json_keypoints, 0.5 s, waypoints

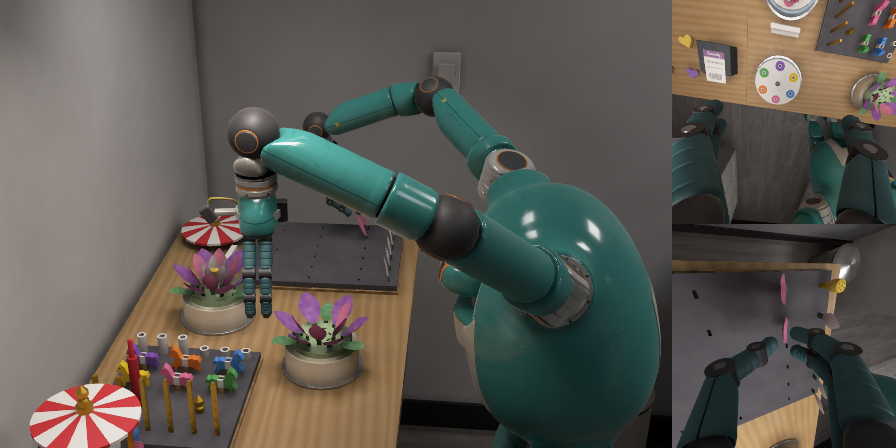R 362 -571 105, -36 4 -93, -93 9 36, 13, tips 0 -15 145, 12 14 147, -12 14 146. L 489 375 440, 0 1 -100, 0 -100 -1, 126, tips 0 75 145, 12 -74 147, -12 -74 147. Base. Camera 344 1600 1148, 2 -89 -45, -100 -2 -2
{"right": {"points": [404.8, -575.5, 216.6, 376.9, -572.7, 98.8, 346.6, -569.8, 110.6], "thumb": [0.0, -15.4, 145.4], "index": [11.5, 14.5, 146.6], "middle": [-11.5, 14.2, 146.5]}, "left": {"points": [489.4, 373.5, 560.3, 488.9, 301.6, 439.6, 488.9, 447.7, 441.0], "thumb": [0.0, 75.1, 145.4], "index": [11.5, -74.1, 146.5], "middle": [-11.5, -74.1, 146.5]}, "base": [0.0, 0.0, 0.000]}

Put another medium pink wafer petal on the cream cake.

{"right": {"points": [395.0, -575.0, 188.6, 367.5, -572.2, 70.7, 337.1, -569.1, 82.5], "thumb": [0.0, -15.5, 145.4], "index": [11.5, 14.6, 146.5], "middle": [-11.5, 13.7, 146.5]}, "left": {"points": [489.3, 373.6, 560.3, 488.8, 301.6, 439.6, 488.9, 447.7, 441.0]}, "base": [0.0, 0.1, 0.000]}
